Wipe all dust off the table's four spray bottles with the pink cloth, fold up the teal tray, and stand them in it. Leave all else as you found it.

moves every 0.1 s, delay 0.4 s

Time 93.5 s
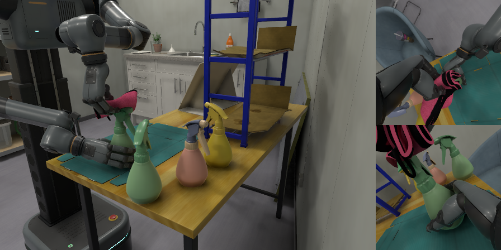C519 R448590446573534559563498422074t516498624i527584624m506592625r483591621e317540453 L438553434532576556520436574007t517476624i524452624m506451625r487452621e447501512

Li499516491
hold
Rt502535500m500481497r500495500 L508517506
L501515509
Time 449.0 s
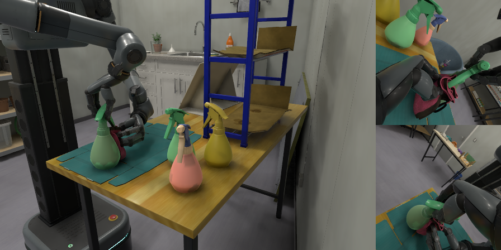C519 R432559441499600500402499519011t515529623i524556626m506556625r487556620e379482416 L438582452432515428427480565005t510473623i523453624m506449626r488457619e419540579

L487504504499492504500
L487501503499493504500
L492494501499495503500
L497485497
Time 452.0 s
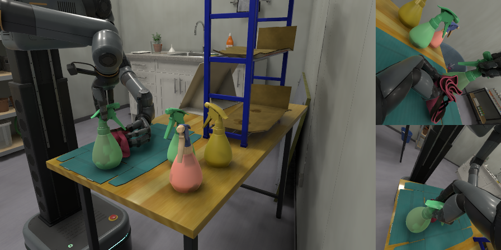C519 R433557440499600499472501596011t515529623i524556626m506556625r487556620e360482405 L443587463438510423423477559006t511473623i524452624m506449626r488455620e413540585

R500506500 L488502485501500500500t508475493i499513494m500510494r500499501
R500507500 L487502484t508482496i499509496m500509496r500498501
R500504500500500499500 L488502485
L492502491t508480495i499511495m500509495
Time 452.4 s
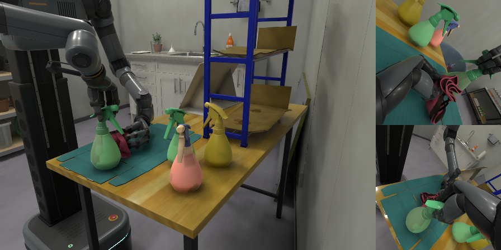C519 R433557440499600500515500599011t515529623i524556626m506556625r487556620e351480402 L442587461438510423423477559005t510473623i523453624m506449626r488456619e413541584

Lt508476493i499513494m500510494
Lt508472491i499515493m500511494r500501500
Lt509469489i499517492m500512493
Lt509466487i498519490m500513492
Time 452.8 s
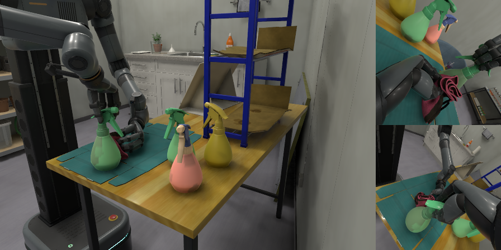C519 R433559440500600500520500598011t515529623i524556626m506556625r487556620e350481402 L436588454437511423423477559007t511474623i524452624m506449627r488455619e412542580

hold
Lt509471491i499515493m500512494
L499502500500499501500t508478494i499512495m500510495r500499500
L495504500499497501500t507482496i499510496m500509496
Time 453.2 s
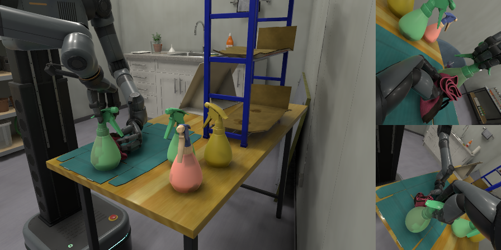C519 R433559440501600500520500598011t515529623i524556626m506556625r487556620e350481402 L436588454438511423423477559005t510473623i524453624m506449626r488456619e412542580

L494497498499497501500
L496482494500498501500t508478494i499512495m500510495
L500471490t508474492i499514494m500511494
L501467487t507481495i499510496m500509495r500499501
L501467485m500508495
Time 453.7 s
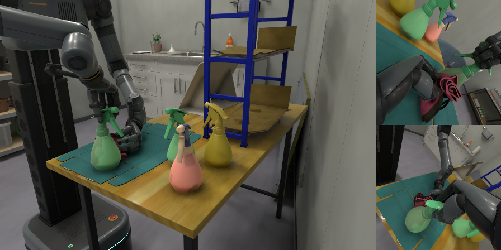C519 R434559440500600500520500598011t515529623i524556626m506556625r487556620e350481402 L435589454439510421422477558006t511474623i524452624m506449627r488455619e410542580

L501467485500502500500t508479494m500509495
L503479491500503499500t508475493i499512494m500510495r500501500
L505501498501503498500t508472491i499514493m500511494
L504506499501504498500t508479494i499511495m500509495r500499500
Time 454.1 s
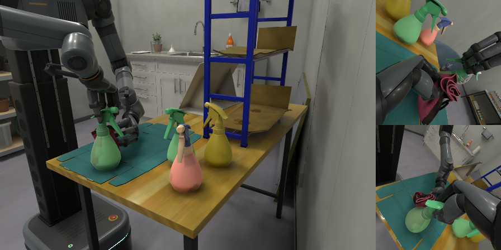C519 R434559440500600500520500598011t515529623i524556626m506556625r487556620e350481402 L435577450440510421421476557006t510474623i523453624m506450626r488455620e414541582

L503494495501505497500t507481496i499510496m500508496r500499500
R499503501 L502494496501504497500t508478494i499512495m500509495
L503512501t508474492i499514493m500510494
L504529507500502499500t508470490i499515492m500511493r500501500
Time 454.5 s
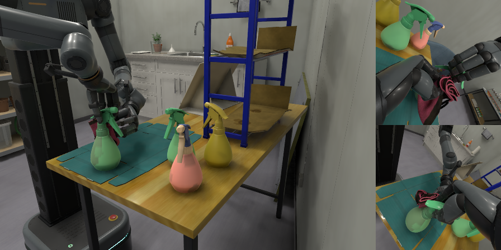C519 R433559440501600500520500598011t515529623i524556626m506556625r487556620e350481402 L436571447437512424423477560006t511473623i524452624m506450626r488456620e417540581

L505535510t508477494i499512495m500509495r500500501
L504535509i499512495r500499500
L501534506t508474493i499514494m500510495
L501526502501502499500t508470490i499516492m500511494r500501499
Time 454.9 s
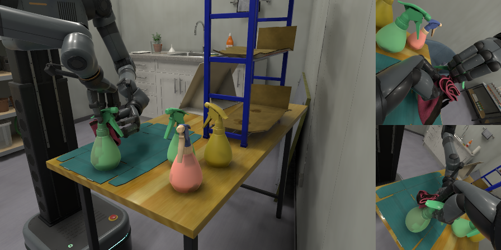C519 R433559440501600500520500598011t515529623i524556626m506556625r487556620e350481402 L436572447434515427426479563006t511474623i523453624m506450626r488455619e421540580

L504513496501505497500t509467488i499517491m500512493
L508504491500507496500t509464486i498519490m500513493
L510501489500507496500t510463485i498520489
L506493489500506496500
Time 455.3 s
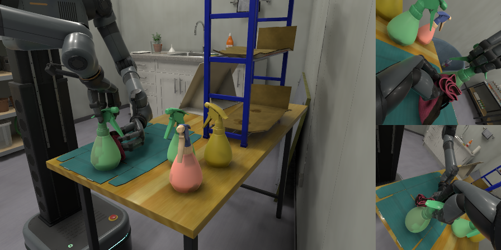C519 R434559440500600500520500598011t515529623i524556626m506556625r487556620e350481402 L438586451433515428426480564006t511474623i523453624m506450626r488455619e420540577

L500481490
L494472490500500500500
L489469490500498501500
L488469492500497502500
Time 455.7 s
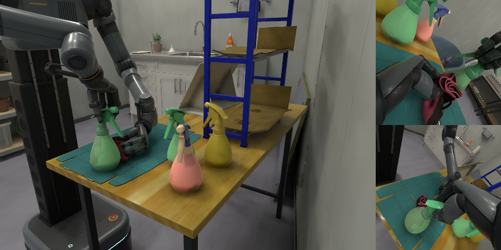C519 R433558440501600500520500598010t515529623i524556626m506556625r487556620e350480402 L441589449427519435432484572006t511473623i524452624m506450626r488457619e425540571

L489471493499497502500
L495484495
L502505500499501500500
L508520501499504498500
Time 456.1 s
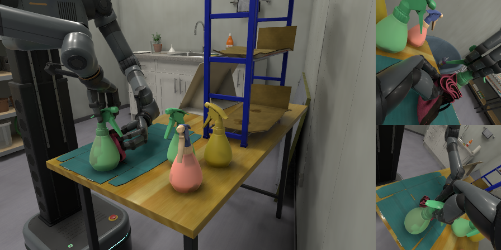C519 R433558440500600499520501598010t515529623i524556626m506556625r487556620e350480402 L440578446427521435432484571005t511473623i524452624m506450626r488457619e429538576

L513528500499507497500
L507517496499506497500t509463485
L496495492
L495489493500502499500
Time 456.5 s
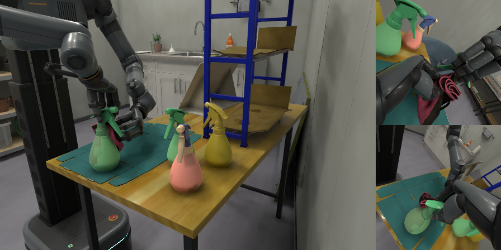C519 R433558440501600499520500598010t515529623i524556626m506556625r487556620e350480402 L438574445427520434431484571005t511473623i524452624m506450626r488457619e430537576

L502501495499504498500m500514492
L507514496498504498500
L508520496498503498500
L505520497499503499500
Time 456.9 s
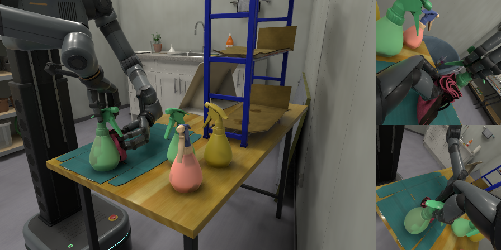C519 R433558440500600499520501598010t515529623i524556626m506556625r487556620e350480402 L441579445423522440436487576005t511473623i524452624m506450626r488457619e431537571

L502519498
L501514497500501499500
L501505493499503498500
L500495492498503498500
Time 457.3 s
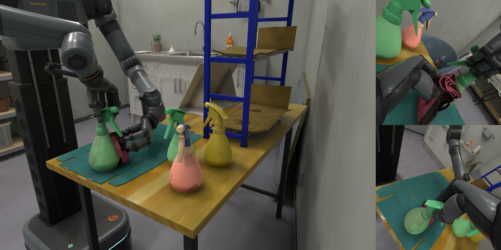C519 R433558440500600499520501598010t516529623i524556626m506556625r487556620e350480402 L444584444421523443440490580006t511473623i524452624m506450626r488457619e431538564

L497486494499501500500
L492481499501498501500
L486480503502494503500
L484481504502492504500
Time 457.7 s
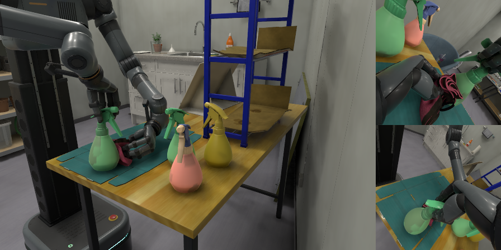C519 R433558440500600499520501598010t516529623i524556626m506556625r487556620e350480402 L446588443419524446443492582005t511473623i524452624m506450626r488457619e432538559

L484480503502492505500
L491491502501494504500
L503514504499498502500
L507524504499501500500
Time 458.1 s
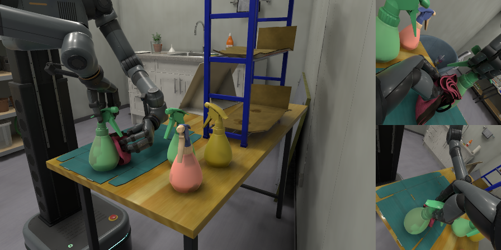C519 R433558440500600499520500598010t516529623i524556626m506556625r487556620e350480402 L443581444422524443439489579005t511473623i524452624m506450626r488457619e431538569

L504515502
hold
Lt508469490i499517492m500512494
L500500500t508477494i499513495m500509495r500499501
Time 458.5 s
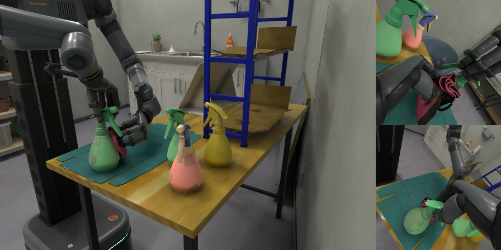C519 R433558440500600499520500598010t516529623i524556626m506556625r487556620e350480402 L442581446424522438435486575005t511473623i524452624m506450626r488456619e429538571

Lt507482496i499510496m500508496r500498501
hold
R499503501 L503500502
R499500501 L509499507
